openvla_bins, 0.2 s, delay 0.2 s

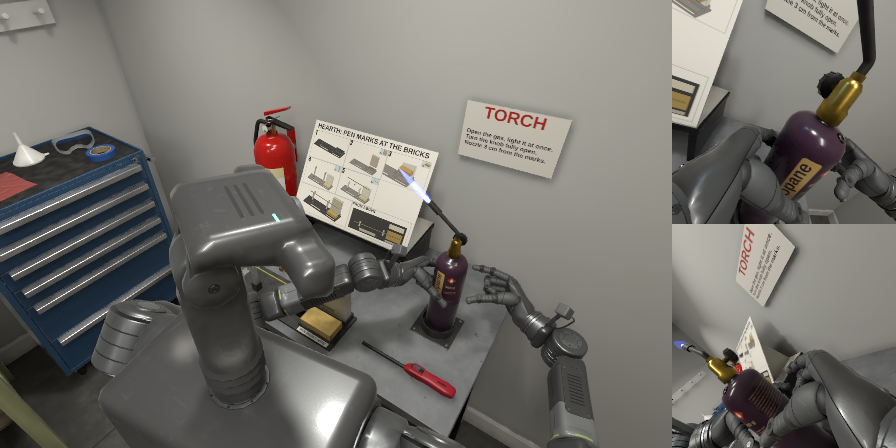R 332 142 932, -92 -21 33, 38 -66 65, 61, tips 15 -6 124, 15 97 125, 6 44 74, -10 40 66, -22 39 60. L 275 156 967, 82 57 0, -40 57 -72, 96, tips 15 9 124, 24 -102 125, 7 -102 125, -10 -40 66, -21 -39 59. Base. Camera 867, -2 -79 -61

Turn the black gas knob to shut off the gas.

129 117 121 170 145 113 108 128 131 128 128 123 128 128 128 128 128 128 128 128 128 128 128 128 128 128 128 128 253 128 128 128 128 128 128 128 128 128 128 128 128 128 128 128 128 128 128
